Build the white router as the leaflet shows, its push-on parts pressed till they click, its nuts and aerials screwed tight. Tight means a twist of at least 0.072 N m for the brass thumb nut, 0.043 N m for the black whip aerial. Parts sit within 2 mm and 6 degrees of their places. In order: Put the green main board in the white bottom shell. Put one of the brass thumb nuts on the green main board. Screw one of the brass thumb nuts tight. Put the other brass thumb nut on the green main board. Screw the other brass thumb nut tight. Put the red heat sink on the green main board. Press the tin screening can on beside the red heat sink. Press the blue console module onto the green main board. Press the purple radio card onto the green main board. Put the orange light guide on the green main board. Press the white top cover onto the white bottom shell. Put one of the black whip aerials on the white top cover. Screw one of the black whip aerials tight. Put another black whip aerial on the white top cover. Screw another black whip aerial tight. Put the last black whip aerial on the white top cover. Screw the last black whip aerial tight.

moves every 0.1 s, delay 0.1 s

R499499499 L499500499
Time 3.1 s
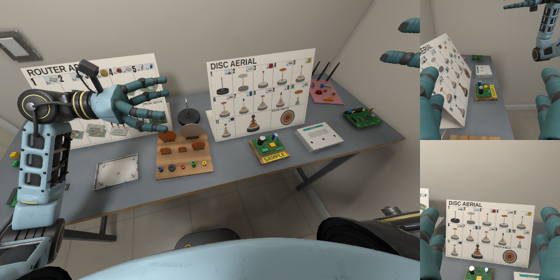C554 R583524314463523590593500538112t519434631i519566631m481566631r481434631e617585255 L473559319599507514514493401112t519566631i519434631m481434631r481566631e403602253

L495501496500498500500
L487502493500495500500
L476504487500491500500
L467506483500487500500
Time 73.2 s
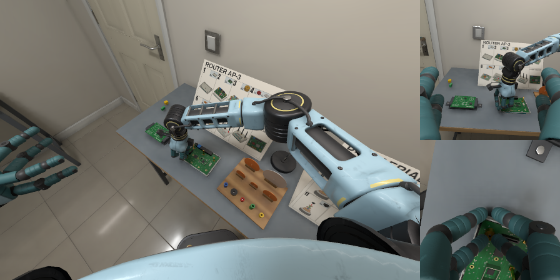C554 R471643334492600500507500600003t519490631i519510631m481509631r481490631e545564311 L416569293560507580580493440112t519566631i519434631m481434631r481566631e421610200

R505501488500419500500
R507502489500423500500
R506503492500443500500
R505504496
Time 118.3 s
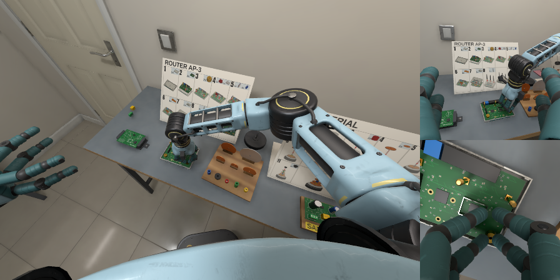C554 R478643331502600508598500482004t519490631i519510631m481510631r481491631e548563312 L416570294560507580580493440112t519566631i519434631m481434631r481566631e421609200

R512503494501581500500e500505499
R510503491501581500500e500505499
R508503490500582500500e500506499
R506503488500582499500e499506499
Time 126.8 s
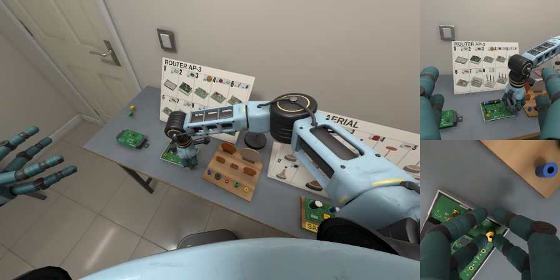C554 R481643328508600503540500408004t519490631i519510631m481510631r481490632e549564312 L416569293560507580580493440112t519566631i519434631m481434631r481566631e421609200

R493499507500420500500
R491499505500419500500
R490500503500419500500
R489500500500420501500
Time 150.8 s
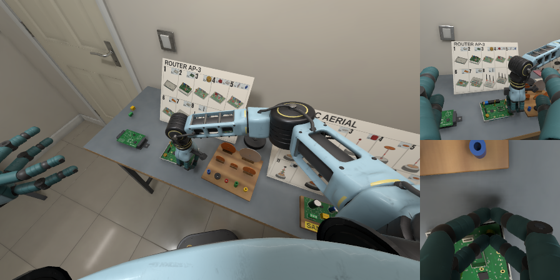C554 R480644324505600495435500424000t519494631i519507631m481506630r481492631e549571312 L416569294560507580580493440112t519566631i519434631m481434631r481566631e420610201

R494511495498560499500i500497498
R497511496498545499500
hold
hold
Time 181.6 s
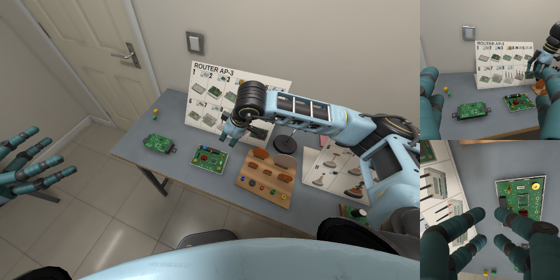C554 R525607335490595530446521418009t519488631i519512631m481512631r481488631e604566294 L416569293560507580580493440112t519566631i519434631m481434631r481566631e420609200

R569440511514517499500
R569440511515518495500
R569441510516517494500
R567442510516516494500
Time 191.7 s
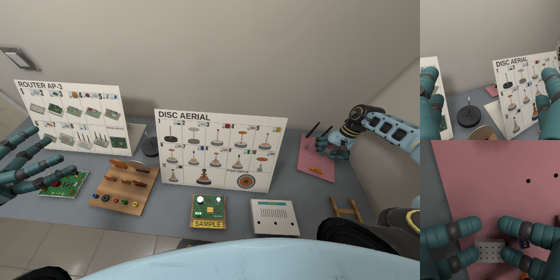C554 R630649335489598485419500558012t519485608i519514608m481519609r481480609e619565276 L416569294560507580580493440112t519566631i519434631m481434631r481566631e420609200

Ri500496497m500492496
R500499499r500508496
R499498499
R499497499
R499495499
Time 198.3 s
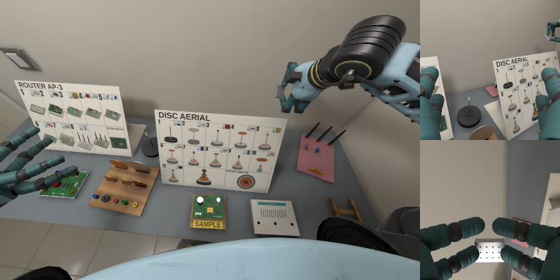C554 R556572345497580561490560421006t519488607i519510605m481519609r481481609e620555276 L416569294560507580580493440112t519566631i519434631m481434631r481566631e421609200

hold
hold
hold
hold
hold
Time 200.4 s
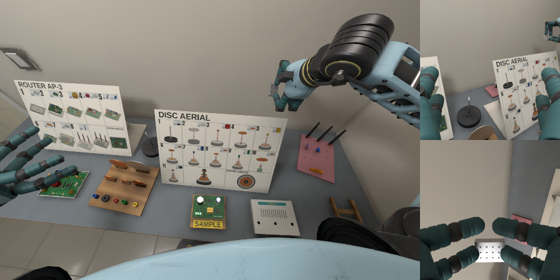C554 R553571345497579561493561421006t519488607i519510605m481519609r481481609e618555279 L416569294560507580580493440112t519566631i519434631m481434631r481566631e420609200

B502505506
B502506508
B502507509
B503509510
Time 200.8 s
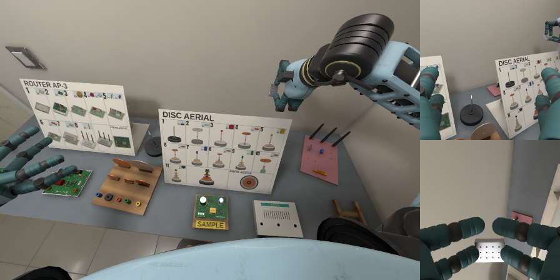C554 R553571345497579561493561421006t519488607i519510605m481519609r481481609e618555279 L416569294560507580580493440112t519566631i519434631m481434631r481566631e420609200

R500499498 B503510511
B503510512
B503510512
B503510512
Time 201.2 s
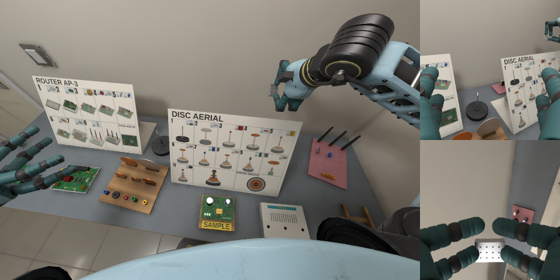C554 R553571345497579561493561421006t519488607i519510605m481519609r481481609e618555279 L416569294560507580580493440112t519566631i519434631m481434631r481566631e420609200

B503510511
B503510511
B503509510
B503508510
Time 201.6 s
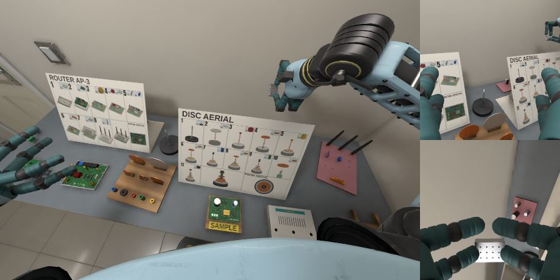C554 R553571345497579561493561421006t519488607i519510605m481519609r481481609e618555279 L416569294560507580580493440112t519566631i519434631m481434631r481566631e420609200

B502507508
B502506507
B501504505
hold
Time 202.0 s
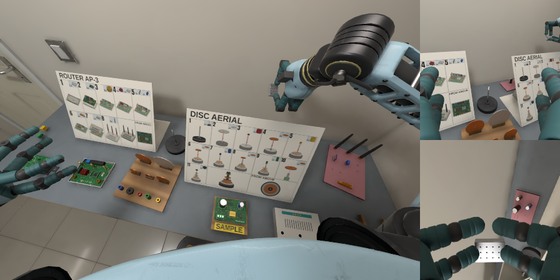C554 R553571345497579561493561421006t519488607i519510605m481519609r481481609e618555279 L416569294560507580580493440112t519566631i519434631m481434631r481566631e420609200

B500501501
B501501501
B501502503
B501504504
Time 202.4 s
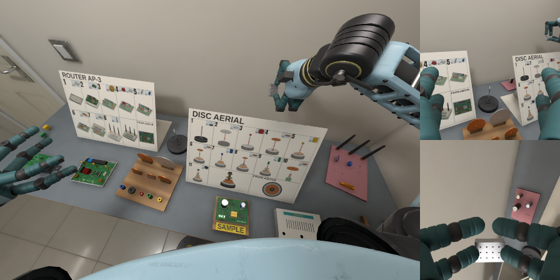C554 R553571345497579562493561421006t519488607i519510605m481519609r481481609e618555279 L416569294560507580580493440112t519566631i519434631m481434631r481566631e420609200

B501505506
B502506507
B503508509
B503509510
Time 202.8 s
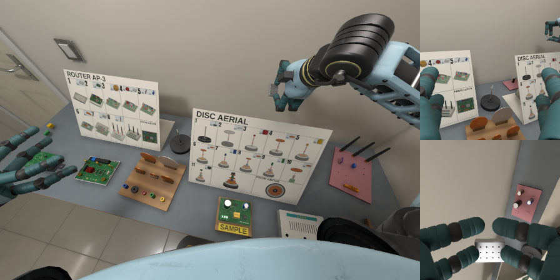C554 R553571345497579561493561421006t519488607i519510605m481519609r481481609e618555279 L416569294560507580580493440112t519566631i519434631m481434631r481566631e420609200

B503509511
B503510512
B503510512
B503510512
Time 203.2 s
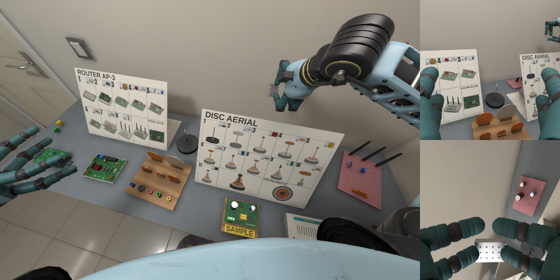C554 R553571345497579561493561421006t519488607i519510605m481519609r481481609e617555279 L416569294560507580580493440112t519566631i519434631m481434631r481566631e420609200

B503510512
B503510511
B503509510
B503508509
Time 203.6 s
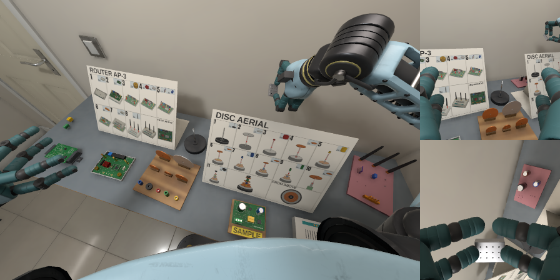C554 R553571345497579561493561421006t519488607i519510605m481519609r481481609e618555279 L416569294560507580580493440112t519566631i519434631m481434631r481566631e420609200

B502507509
B502506507
B501504505
B501503503
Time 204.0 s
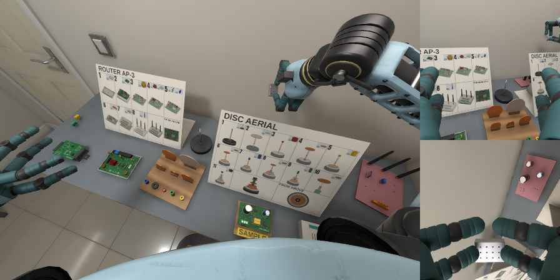C554 R553571345497579561493561421006t519488607i519510605m481519609r481481609e618555279 L416569294560507580580493440112t519566631i519434631m481434631r481566631e420609200

hold
B500501501
B500502502
B501503504
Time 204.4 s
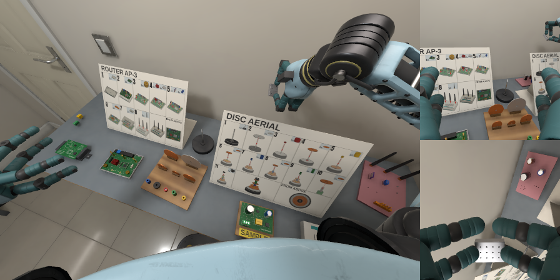C554 R553571345497579561493561421006t519488607i519510605m481519609r481481609e618555279 L416569294560507580580493440112t519566631i519434631m481434631r481566631e420609200

B502505506
B502506508
B502508509
B503509510
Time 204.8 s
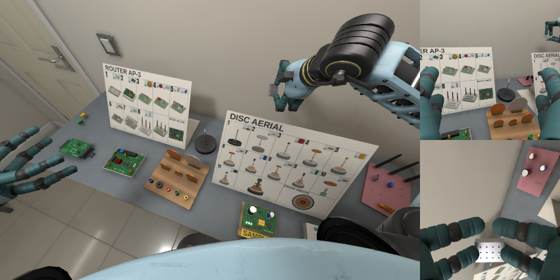C554 R553571345497579561493561421006t519488607i519510605m481519609r481481609e618555279 L416569294560507580580493440112t519566631i519434631m481434631r481566631e420609200

B503509510
B503509511
B503510512
B504511512
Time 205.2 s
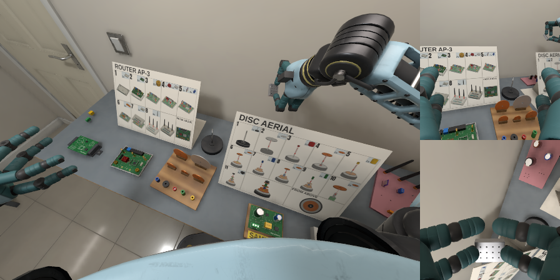C554 R553571345497579561493561421006t519488607i519510605m481519609r481481609e617555279 L416569294560507580580493440112t519566631i519434631m481434631r481566631e420609200

B503510512
B503510511
B503509511
B503508510
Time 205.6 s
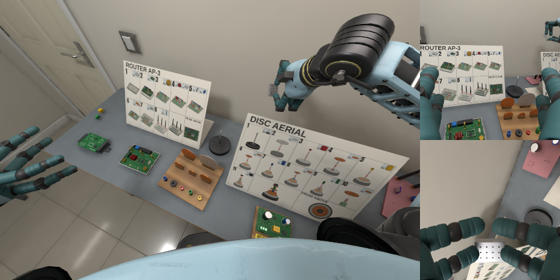C554 R553571345497579561493561421006t519488607i519510605m481519609r481481609e618555279 L416569294560507580580493440112t519566631i519434631m481434631r481566631e420609200

B502507508
B501506506
B501504505
B501503504
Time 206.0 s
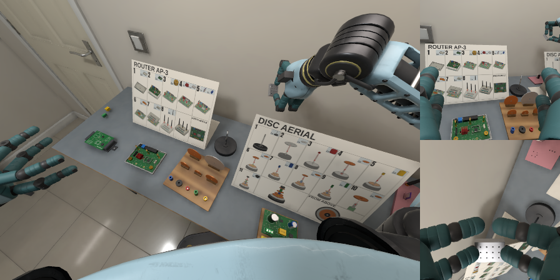C554 R553571345497579561493561421006t519488607i519510605m481519609r481481609e618555279 L416569294560507580580493440112t519566631i519434631m481434631r481566631e420609200

hold
hold
B501501502
B501503504
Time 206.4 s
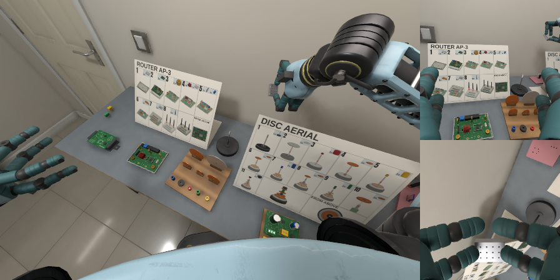C554 R553571345497579561493561421006t519488607i519510605m481519609r481481609e618555279 L416569294560507580580493440112t519566631i519434631m481434631r481566631e420609200

B502505506
B502507507
B502508509
B502509510
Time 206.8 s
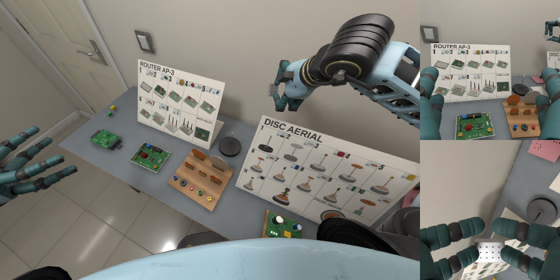C554 R553571345497579561493561421006t519488607i519510605m481519609r481481609e617555279 L416569294560507580580493440112t519566631i519434631m481434631r481566631e420609200

B503509511
B504510512
B503510512
B503510512
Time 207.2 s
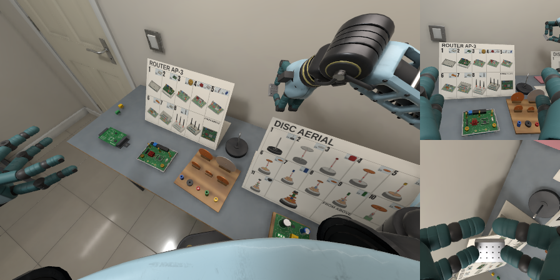C554 R553571345497579561493561421006t519488607i519510605m481519609r481481609e617555279 L416569294560507580580493440112t519566631i519434631m481434631r481566631e420609200

B503510512
B503510511
B503509510
B503508509
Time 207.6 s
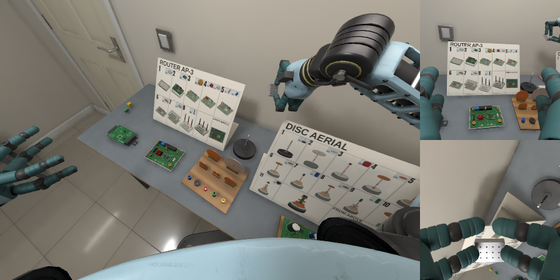C554 R553571345497579561493561421006t519488607i519510605m481519609r481481609e618555279 L416569294560507580580493440112t519566631i519434631m481434631r481566631e420609200

B502507508
B501505507
B501504505
hold
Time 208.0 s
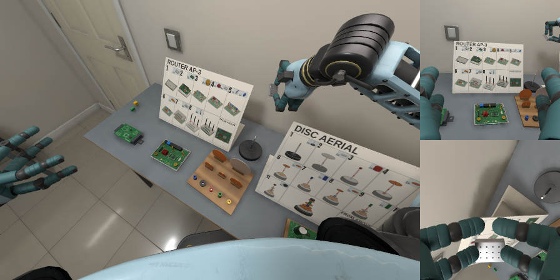C554 R553571345497579561493561421006t519488607i519510605m481519609r481481609e618555279 L416569294560507580580493440112t519566631i519434631m481434631r481566631e421609200

B501501501
B501501502
B501503503
B501504504
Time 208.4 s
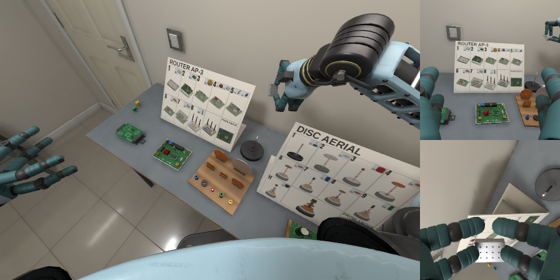C554 R553571345497579561493561421006t519488607i519510605m481519609r481481609e618555279 L416569294560507580580493440112t519566631i519434631m481434631r481566631e420609200

B502505506
B502507508
B502509510
B503509511
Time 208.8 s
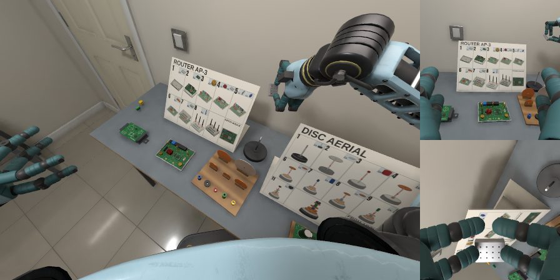C554 R553571345497579561493561421006t519488607i519510605m481519609r481481609e617555279 L416569294560507580580493440112t519566631i519434631m481434631r481566631e420609200

B503509512
B503510512
B503511512
B503510511
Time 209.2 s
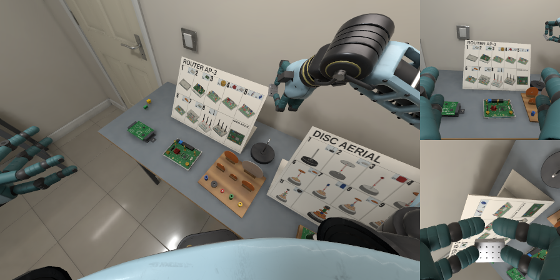C554 R553571345497579561493561421006t519488607i519510605m481519609r481481609e617555279 L416569294560507580580493440112t519566631i519434631m481434631r481566631e420609200

B503509511
B503508510
B503508509
B502506507
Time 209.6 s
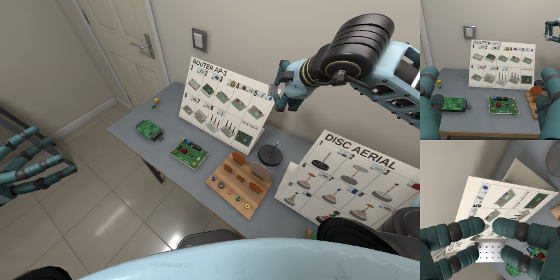C554 R553571345497579561493561421006t519488607i519510605m481519609r481481609e618555279 L416569294560507580580493440112t519566631i519434631m481434631r481566631e420609200

B501505505
B501503504
hold
hold
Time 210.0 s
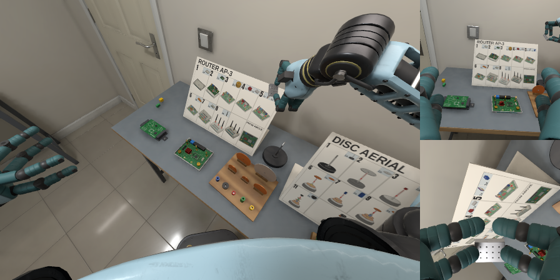C554 R553571345497579561493561421006t519488607i519510605m481519609r481481609e619555279 L416569294560507580580493440112t519566631i519434631m481434631r481566631e421609200

hold
hold
hold
hold
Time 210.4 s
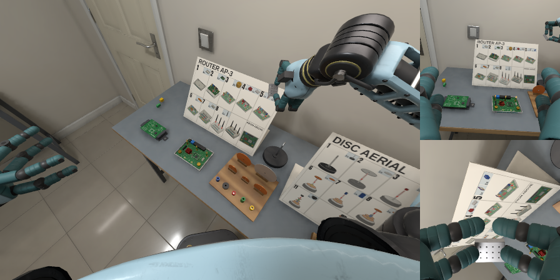C554 R553571345497579561493561421006t519488607i519510605m481519609r481481609e618555279 L416569294560507580580493440112t519566631i519434631m481434631r481566631e420609200

hold
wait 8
R490509498499498498500
R478520496497496496500
R462535495495491492500
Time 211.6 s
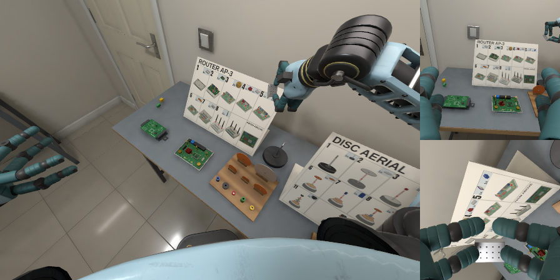C554 R551573345497579561495560420006t519488607i519510605m481519609r481481609e617557281 L416569294560507580580493440112t519566631i519434631m481434631r481566631e420609200

R450545494492487488500
R441553494489482485500
R437556493487479482500
R435558492486475481500
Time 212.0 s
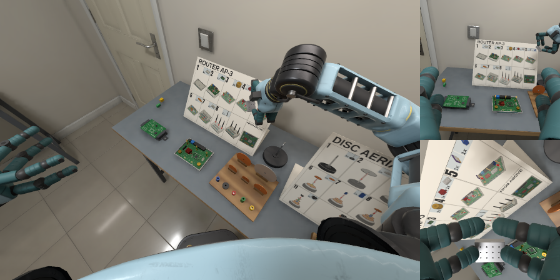C554 R535589344500586551516551415006t519488607i519510605m481519609r481481609e605564294 L416569294560507580580493440112t519566631i519434631m481434631r481566631e420609200

R435558491485473481500
R435558491484472482500
R436558492483471484500
R437560492483471485500
